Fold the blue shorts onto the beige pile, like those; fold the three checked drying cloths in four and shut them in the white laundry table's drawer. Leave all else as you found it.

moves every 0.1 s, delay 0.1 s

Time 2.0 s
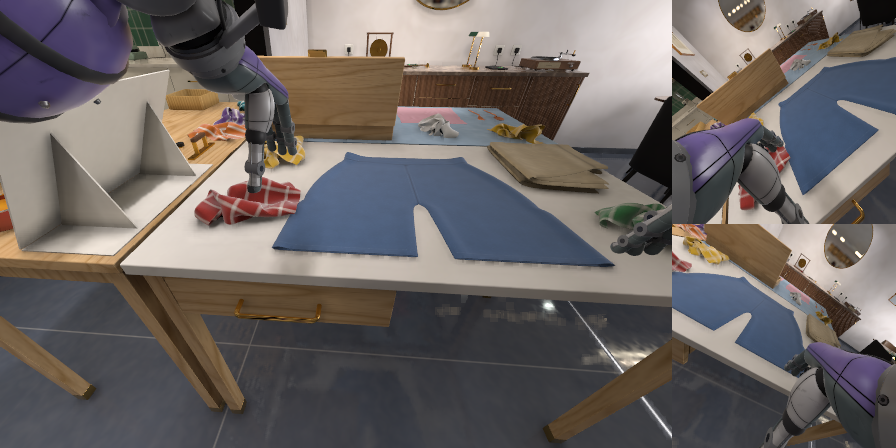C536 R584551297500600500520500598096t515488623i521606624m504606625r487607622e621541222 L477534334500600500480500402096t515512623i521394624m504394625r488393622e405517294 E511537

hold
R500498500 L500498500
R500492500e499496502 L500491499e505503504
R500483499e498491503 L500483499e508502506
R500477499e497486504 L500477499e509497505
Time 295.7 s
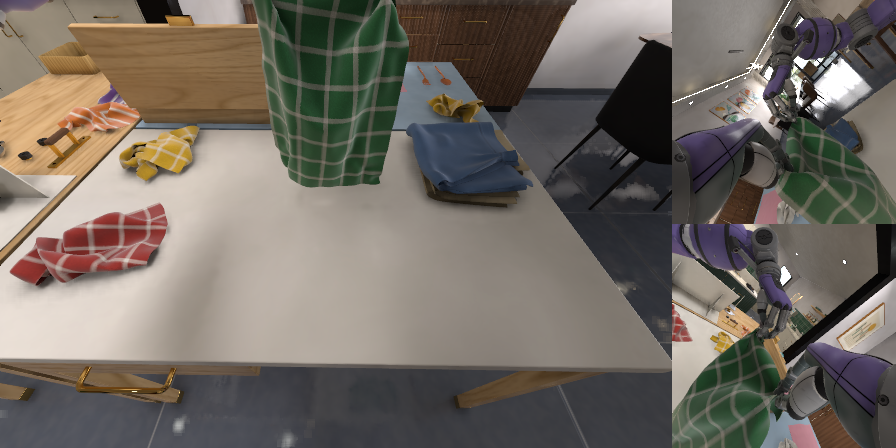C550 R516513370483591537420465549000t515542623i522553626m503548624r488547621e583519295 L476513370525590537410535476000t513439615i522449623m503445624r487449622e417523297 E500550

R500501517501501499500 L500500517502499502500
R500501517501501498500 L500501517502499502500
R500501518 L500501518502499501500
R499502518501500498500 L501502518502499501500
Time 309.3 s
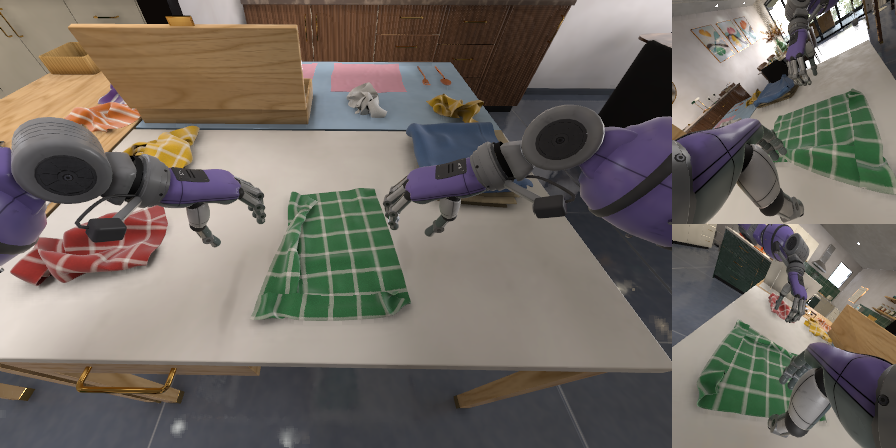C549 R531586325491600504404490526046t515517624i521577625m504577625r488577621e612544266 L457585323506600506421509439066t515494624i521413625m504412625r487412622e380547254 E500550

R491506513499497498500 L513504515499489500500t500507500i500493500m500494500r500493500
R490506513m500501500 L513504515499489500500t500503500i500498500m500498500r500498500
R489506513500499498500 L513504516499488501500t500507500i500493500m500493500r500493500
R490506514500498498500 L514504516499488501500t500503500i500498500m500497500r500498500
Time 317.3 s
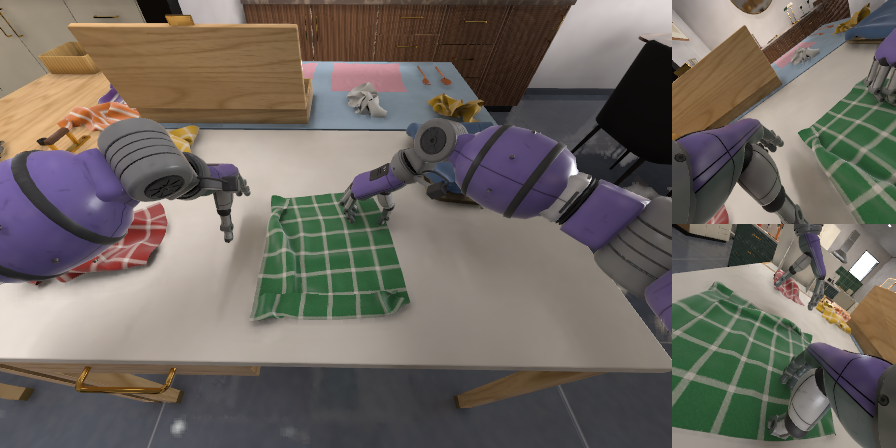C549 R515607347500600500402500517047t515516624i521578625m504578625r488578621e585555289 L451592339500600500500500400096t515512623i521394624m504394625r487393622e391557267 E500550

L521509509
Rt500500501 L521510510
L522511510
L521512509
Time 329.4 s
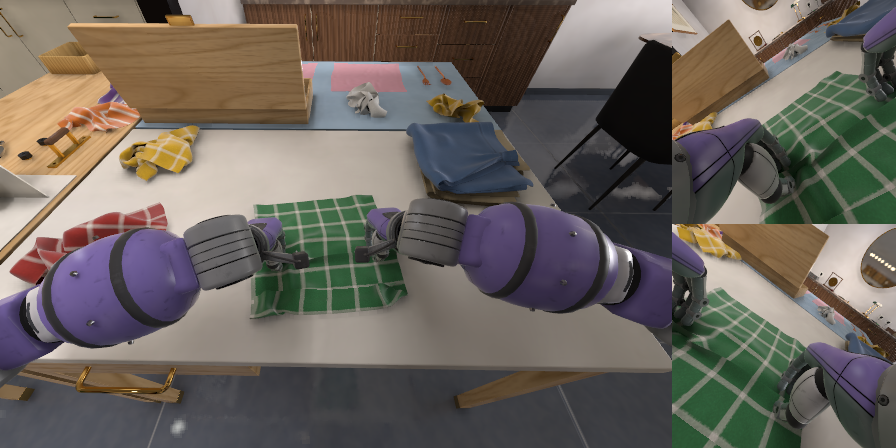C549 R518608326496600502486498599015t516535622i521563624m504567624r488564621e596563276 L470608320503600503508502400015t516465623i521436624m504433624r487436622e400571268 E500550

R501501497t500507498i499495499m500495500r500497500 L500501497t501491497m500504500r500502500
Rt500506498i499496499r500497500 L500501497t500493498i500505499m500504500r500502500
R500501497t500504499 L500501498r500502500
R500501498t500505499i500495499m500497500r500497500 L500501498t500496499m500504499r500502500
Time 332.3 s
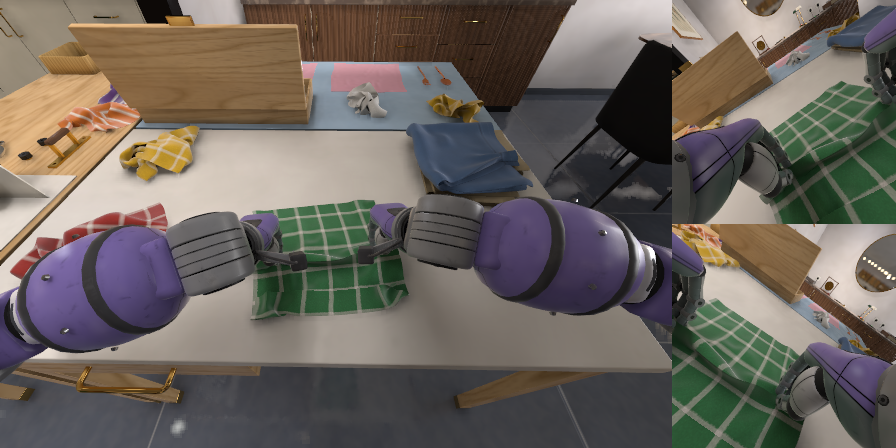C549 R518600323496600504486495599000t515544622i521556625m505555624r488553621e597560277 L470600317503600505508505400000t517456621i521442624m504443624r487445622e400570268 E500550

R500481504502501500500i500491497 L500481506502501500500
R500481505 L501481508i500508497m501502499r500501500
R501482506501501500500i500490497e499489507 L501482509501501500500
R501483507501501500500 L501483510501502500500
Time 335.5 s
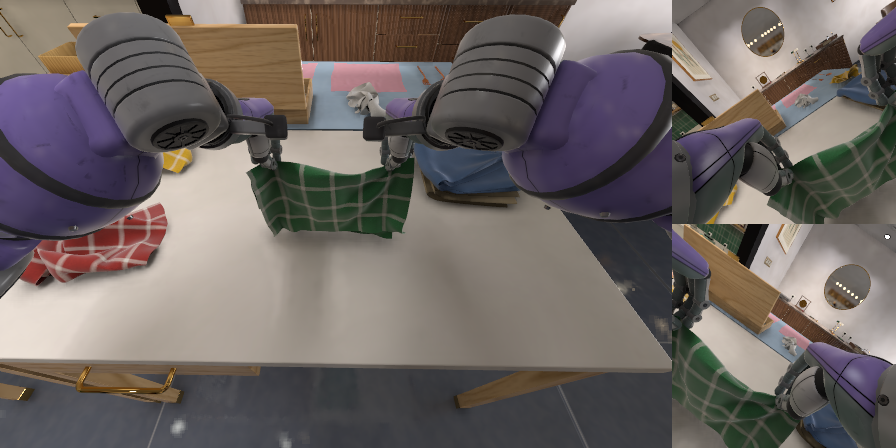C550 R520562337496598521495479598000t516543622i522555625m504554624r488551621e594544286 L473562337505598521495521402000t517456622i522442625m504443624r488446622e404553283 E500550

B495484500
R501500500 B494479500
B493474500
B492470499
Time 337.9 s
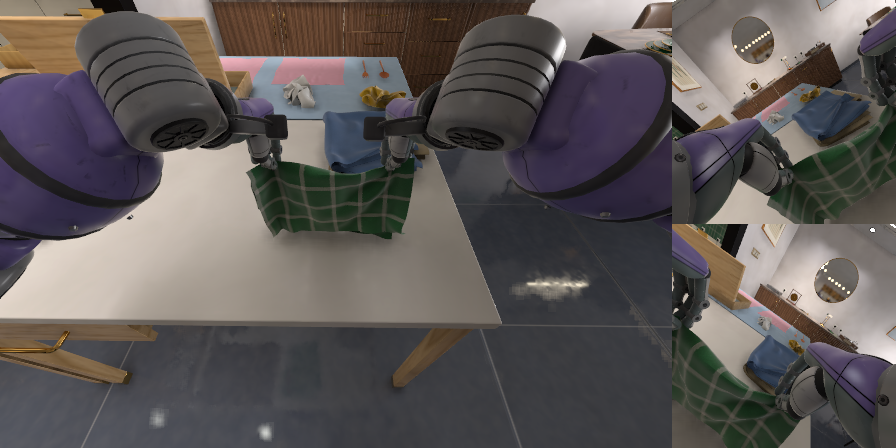C550 R520562337496598521495479598000t516543622i522555625m504554624r488551621e594544286 L473562337505598521495521402000t517456622i522442625m504443624r488446622e404553283 E500550

hold
hold
hold
hold
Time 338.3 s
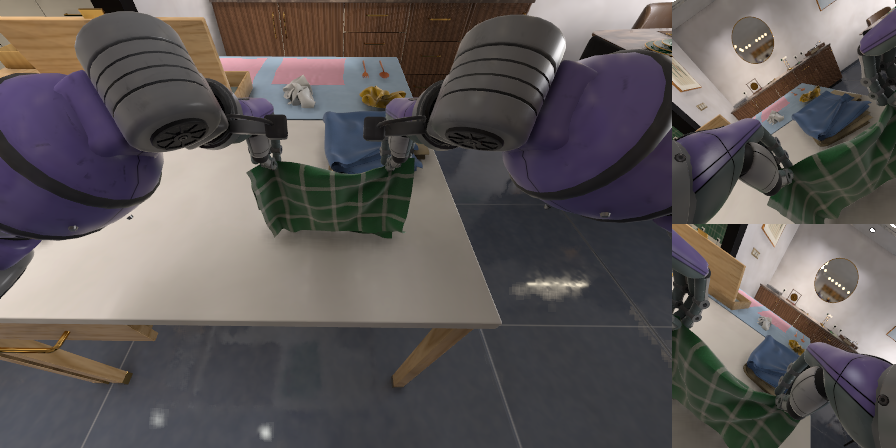C550 R520562337496598521495479598000t516543622i522555625m504554624r488551621e594544286 L473562337505598521495521402000t517456622i522442625m504443624r488446622e404553283 E500550

hold
hold
hold
hold
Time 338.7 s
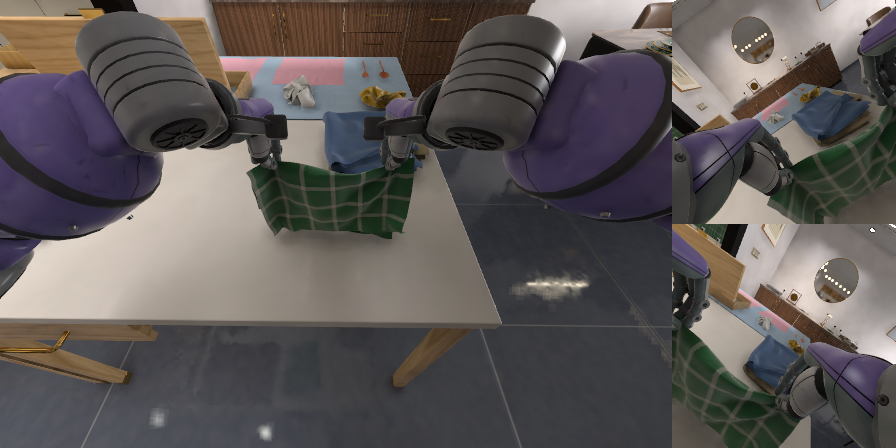C550 R520562337496598521495479598000t516543622i522555625m504554624r488551621e594544286 L473562337505598521495521402000t517456622i522442625m504443624r488446622e404553283 E500550

hold
hold
hold
hold
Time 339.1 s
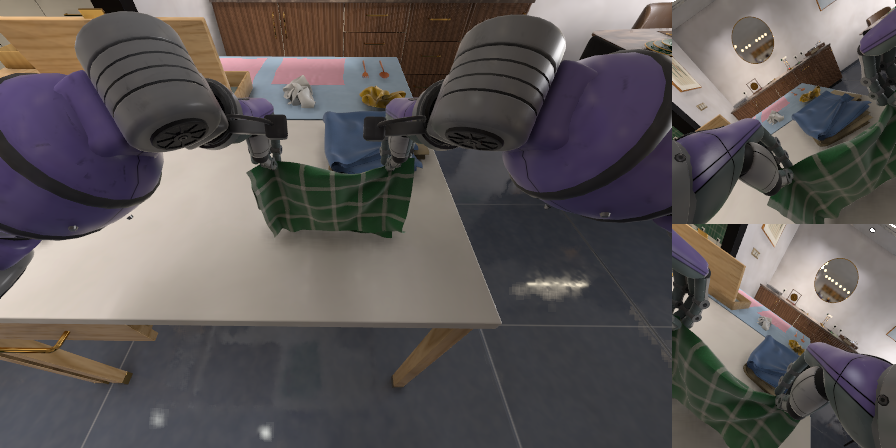C550 R520562337496598521495479598000t516543622i522555625m504554624r488551621e594544286 L473562337505598521495521402000t517456622i522442625m504443624r488446622e404553283 E500550

hold
hold
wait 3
R500500502 L500500502
R500500505 L500500505
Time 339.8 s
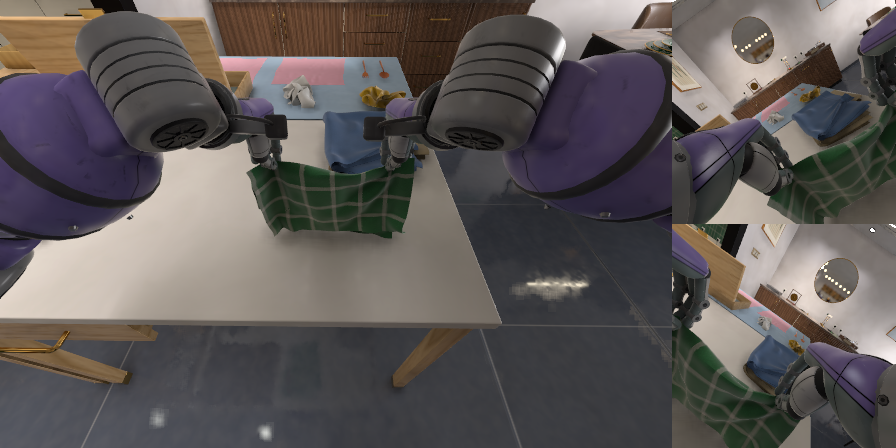C550 R520562337496598521495479598000t516543622i522555625m504554624r488551621e594544286 L473562337505598521495521402000t517456622i522442625m504443624r488446622e404553283 E500550

R500500508 L500500508
R500500509 L500500510
R501500512 L500500512
R501500514 L499500513
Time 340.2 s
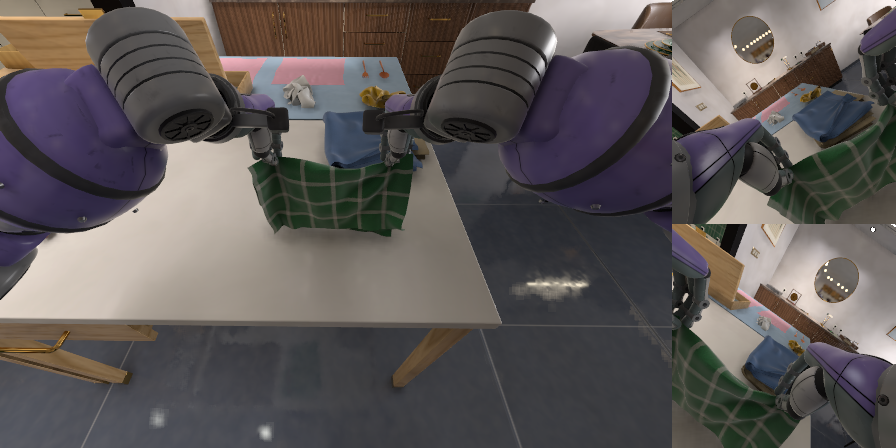C550 R520562340496598521495479598000t516543622i522555625m504554624r488551621e593544287 L473562340504598520495521402000t517456622i522442625m504443624r488446622e405553284 E500550

R500500515 L499501514
R500500514 L499500515
R501500515 L499500515
R501500515 L500500515
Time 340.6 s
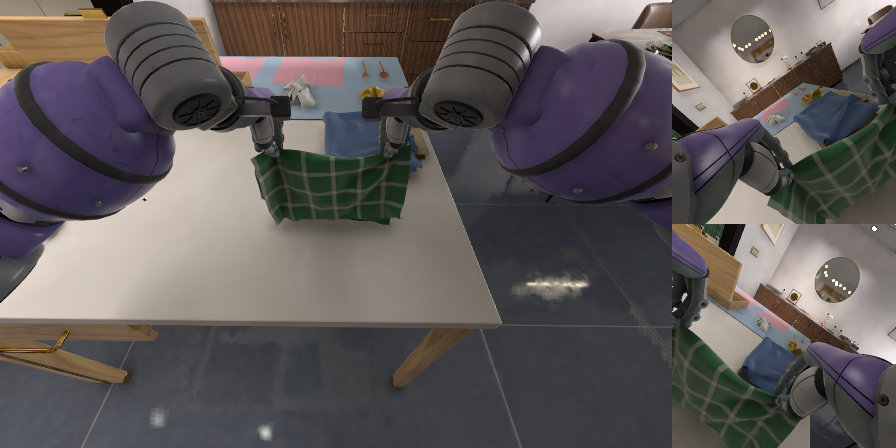C550 R520562346496598521495479598000t516543622i522555625m504554624r488551621e592544288 L472562346504598520495520402000t517456622i522442625m504443624r488446622e406553285 E500550

R501501515 L500500515
R500501514 L500500514
R500500515 L499500514
R501500515 L499501515
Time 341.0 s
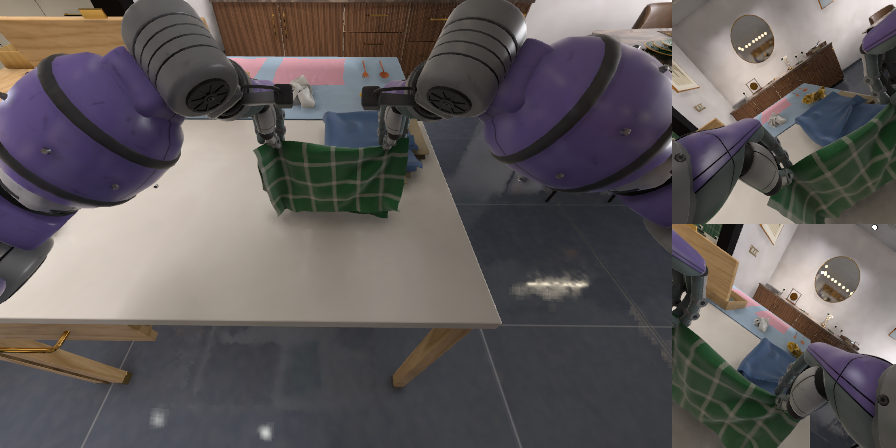C550 R521562352496598521495479598000t516543622i522555625m504554624r488551621e590544289 L472562352504598520495521402000t517456622i522442625m504443624r488446622e408553286 E500550

R501500515500500501500 L499501515
R501500514e497496503 L500500514
R500500513 L500500513
R500500511 L500500511
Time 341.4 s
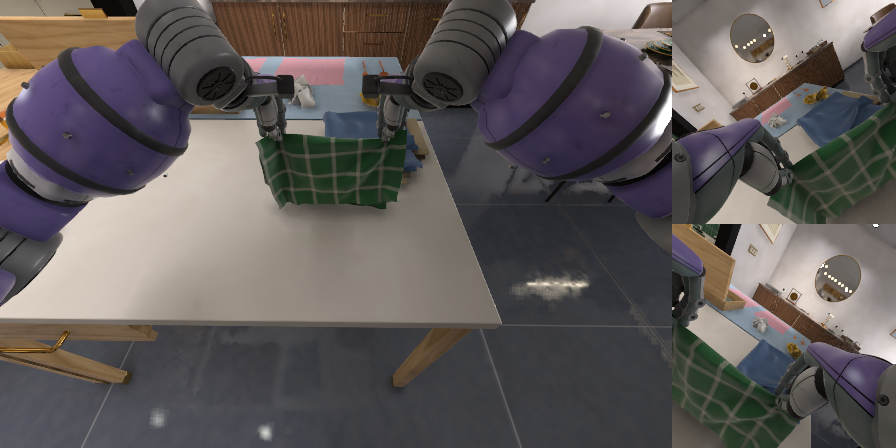C550 R521562358495598520495479598000t515543622i522555625m504554624r488551621e589543290 L472562358504598520495520402000t517456622i522442625m504443624r488446622e410552288 E500550

R500500509 L499500509
R501500506 L500500505
R501502501 L500502502
R500504498 L500505498501500500500
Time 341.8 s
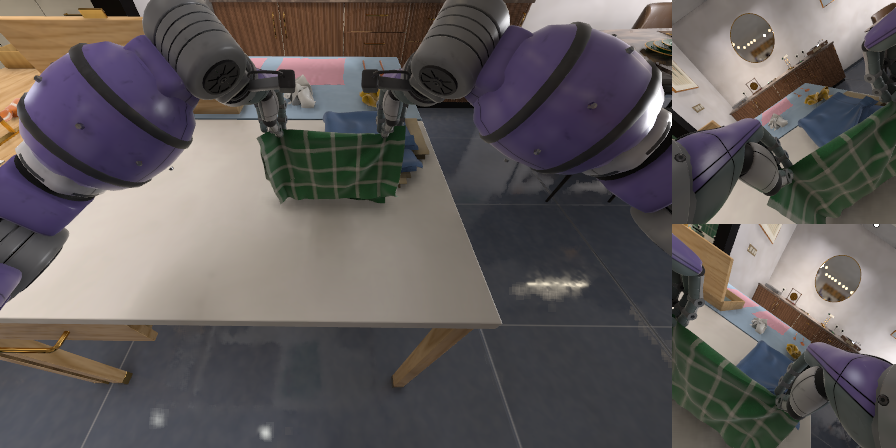C550 R521562362495598521495479598000t515543622i522555625m504554624r488551621e588543291 L472562361504598520495521402000t517456622i522442625m504444624r488446622e411552289 E500550

R500508495 L500509495e494502495
R500511493501500500500 L500511493
R500514491 L499513491501500500500
R500516490 L500515490
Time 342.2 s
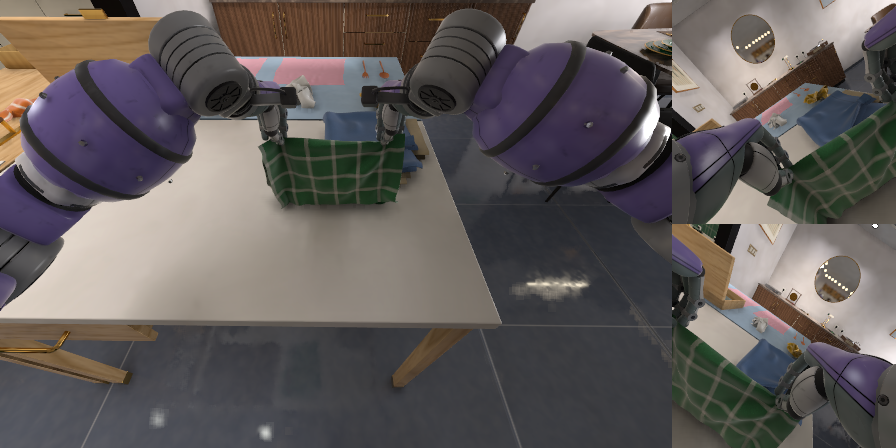C549 R521566360495598522495478597000t515543622i522555625m504554624r488551621e589545290 L472566359504598521495522402000t517456622i522442625m504444624r488446622e410553288 E500550

R500515489501500500500 L500515489
R500515488 L500516489
R500515488 L500515488
R500515488 L500515488
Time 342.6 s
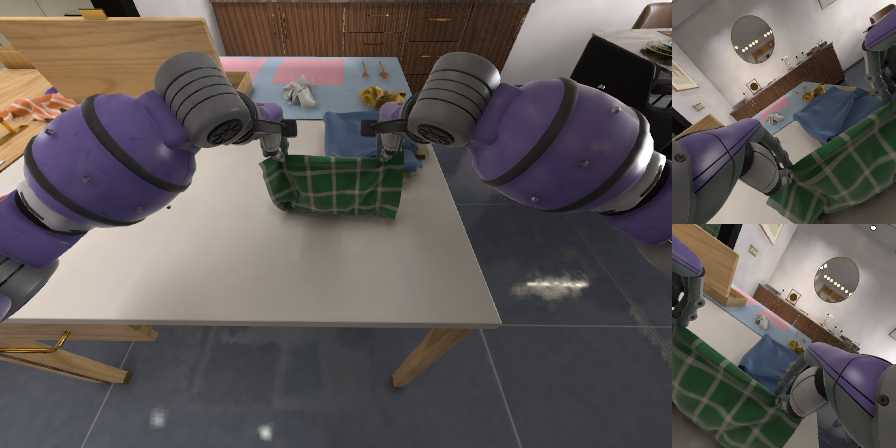C549 R521573355495597523495477597000t515543622i522555625m504554625r488551621e591548287 L472573355505597522495522403000t517456622i522442625m504444624r488446622e407557284 E500550

R500515488 L500515487500500500500r500501500
R500514487 L500514487501500500500
R500514487 L500514486
R500514486 L500514486
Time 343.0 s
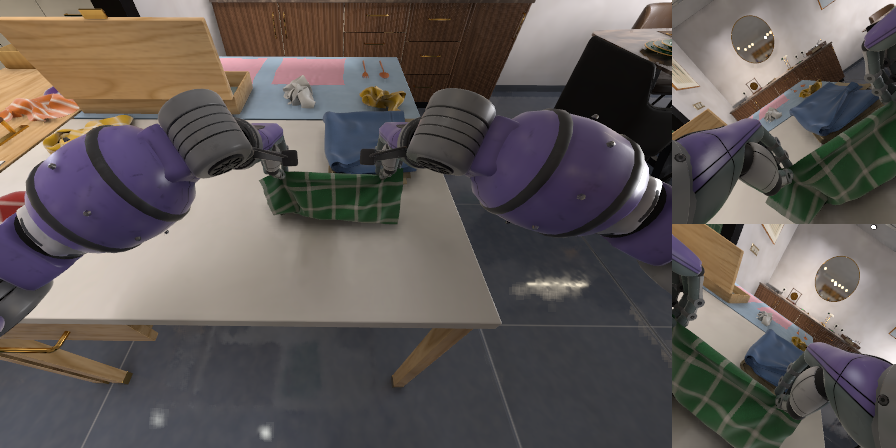C550 R521579350495597523495477597000t515543622i522555625m504554624r488551621e593552285 L472579350505597523495523403000t517456622i522442625m504444624r488447622e405561280 E500550

R500514486501499500500e506505493 L500514486
R500514486e506504493 L500514486
R500513486 L500513486
R500513486 L500513486
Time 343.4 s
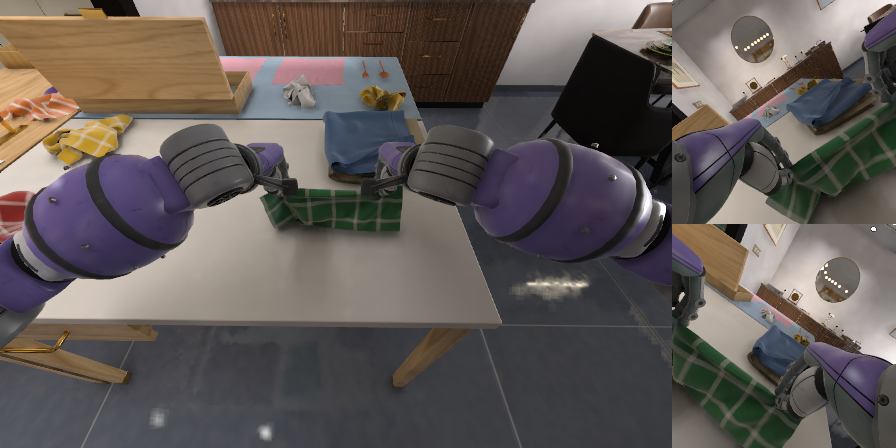C550 R521584344495597524494476597000t515543622i522555625m504554625r488551621e595554282 L472584344505597523495524403000t517456622i522442625m504444624r488447622e403564276 E500550

R500513485 L500513486
R500513486 L500513486
R500513486 L500513486
R500513485 L500513485501500500500e494503491
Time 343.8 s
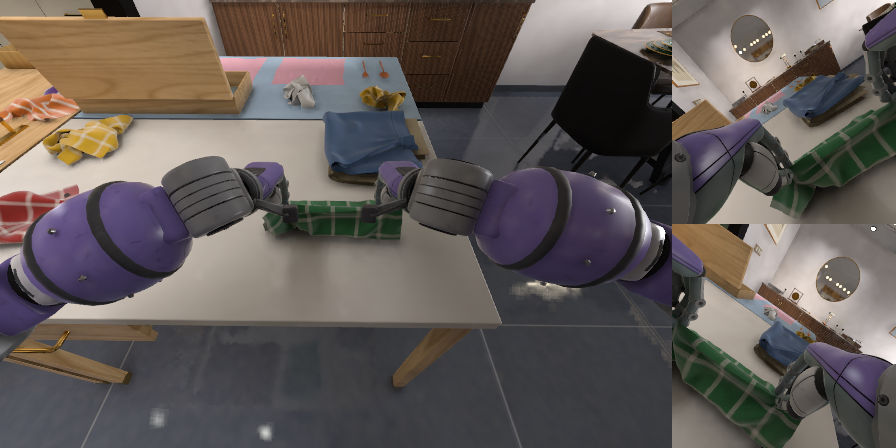C550 R521590337495597523494476597000t515543622i522555625m504554624r488551621e597558278 L472590337505597523495523403000t517456622i522442625m504444624r488447622e401567272 E500550

R500512485 L500512485
R500512485 L500511485
R500512485 L500512485
R500511485 L500512485
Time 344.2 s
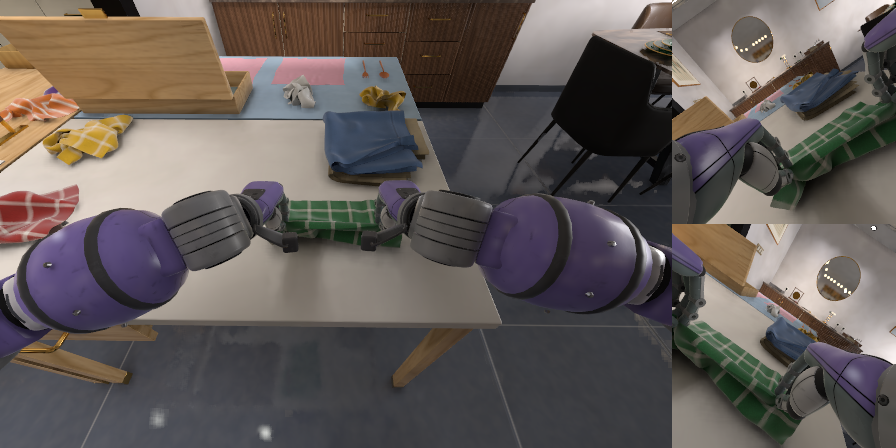C550 R521594332495597523494476597000t515543622i522555625m504554624r488551621e598560276 L472594332505597524495524403000t517456622i522442625m504444624r488447622e399568269 E500550

R500511485e503504494 L500512485
R500511484e503504494 L500511485
R500511484e502505493 L500511484
R500511484e502506493 L500510484
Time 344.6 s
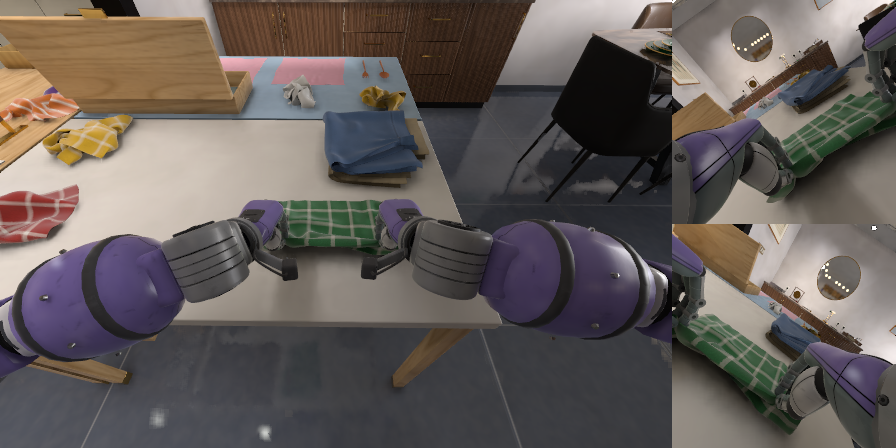C550 R521599325495597523494476597000t515543622i522555625m504554625r488551621e599562273 L472599325505597524495524403000t517456622i522442625m504444624r488447622e398570265 E500550

R500511484 L500510484
R500511484 L500511484
R500509486 L500509485
R500507488 L500507487
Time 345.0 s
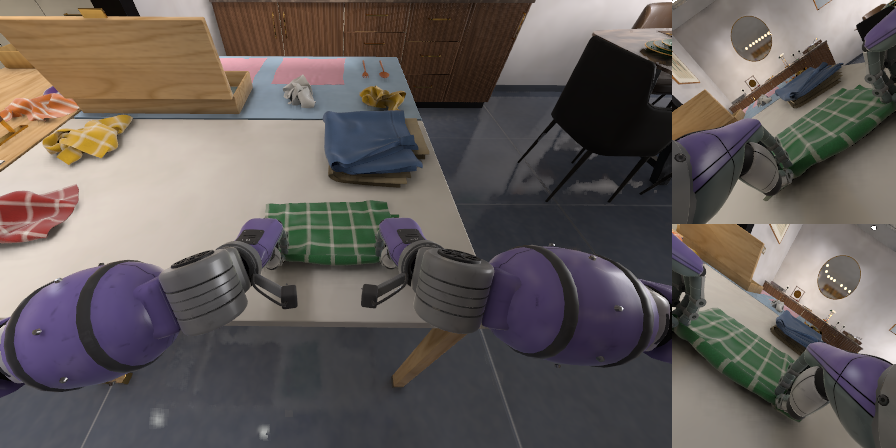C550 R521603319495597523494476597000t515543622i522555625m504554625r488551621e600565270 L472603319505597524495524403000t517456622i522442625m504444624r488447622e396572260 E500550

R500505490 L500506490
R500504493 L500504493
hold
L500501499
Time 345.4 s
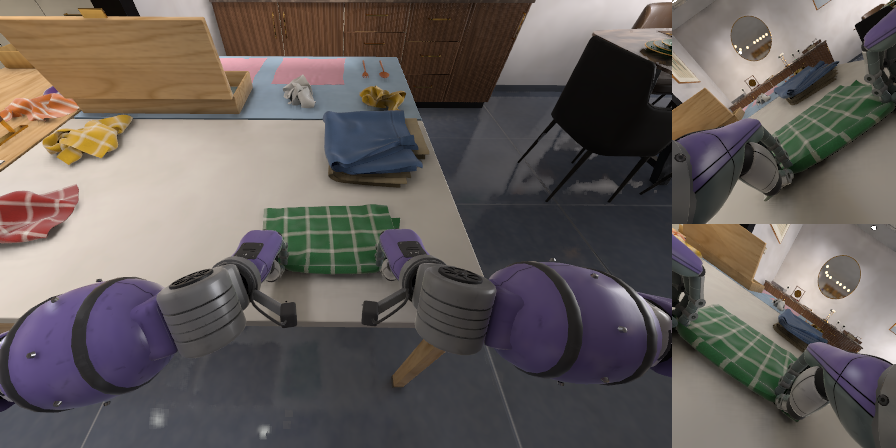C549 R521605315495597523494476597000t516543622i522555625m504554625r488551621e600567268 L472605315505597524495524403000t517456622i522442625m504444624r488447622e396574258 E500550

hold
hold
R500500499
Rt501511496 L500500499t499492497i499508498
R500501498t501507497i499493497m500498499r500501500 L500500498t499494498i499507498m500502499
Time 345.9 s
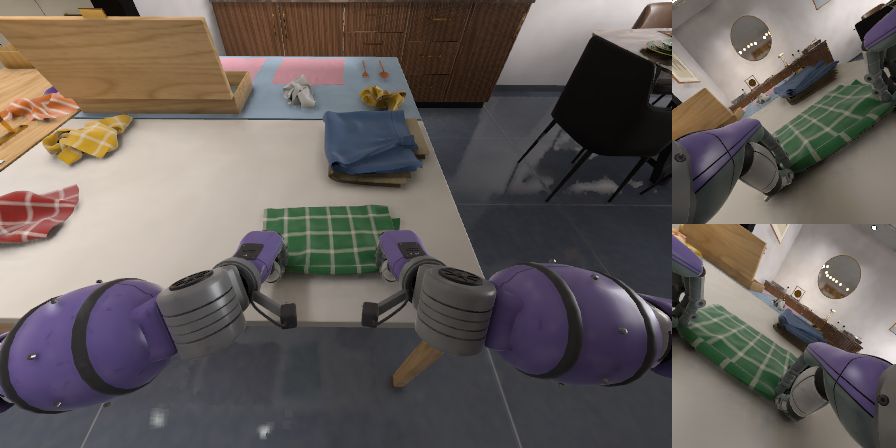C550 R521605315495597523494476597000t516543622i522555625m504554625r488551621e600567267 L472606315505597524495524403000t517456622i522442625m504444624r488447622e396574257 E500550

R500501497t500498500i499499499m500502500r500505500 L500500497t499495498i499506498m500501499
R500500496t500491502i499504500m500505501r500509500 L500500497499500500500t499498499i499504499m500499500r500498500
R500500497499501500500t500491502r500507500 L500500497t498505501i500501500m500497501r500495500
R500500497t500489502i500507501m500506501r500508500 L500500497498500500500t498512502i500496500m500494501r500492499
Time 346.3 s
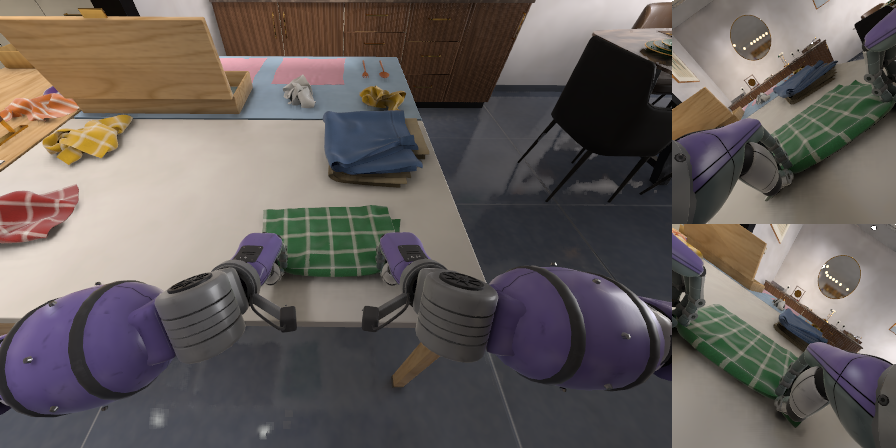C549 R521605314495597523494476597003t515539623i521557625m504557625r488557621e600567267 L472606314505597523495523403000t516456622i521442625m504443624r488446622e396574257 E500550

R500500498498500500500t500495500i500503500m500503500r500503500 L500500497498500500500i500497500m500496501r500494500
R500499498t500494500i500505500m500505500r500506500 L500499498498500500500t499511501i500493500m500494500r500492500
R500499499498500500500t500499500i500501500m500502500r500502500 L500499498498500500500t500504500i500497500m500498500r500497500
R500499499497500500500t500495500i500506500m500506500r500506500 L500499499497500500500t500506500i500494500m500494500r500494500
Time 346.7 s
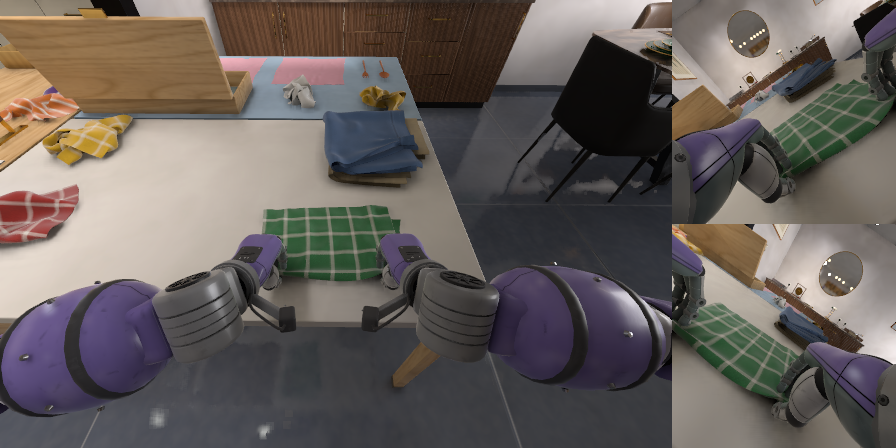C550 R521605313495598521495479598017t515531624i521562625m504563625r488563621e600567267 L472605312505598521495521402016t515469624i521438625m504437625r488437622e396574257 E500550

R500499500496500499500t500498500i500503500m500502500r500502500 L500499500496500500500t500503500i500497500m500498500r500497500
R500496501494498499500t500494500i500507500m500506500r500506500 L500497501494502501500t500507500i500494500m500494500r500494500
R500493502491496499500t500498500i500502500m500502500r500502500e503486508 L500493502492504501500t500503500i500497500m500498500r500497500e498488512
R502490503489494499500t500494500i500506500m500506500r500506500e505481509 L499489503489506501500t501506500i500494500m500494500r500494500e497484515
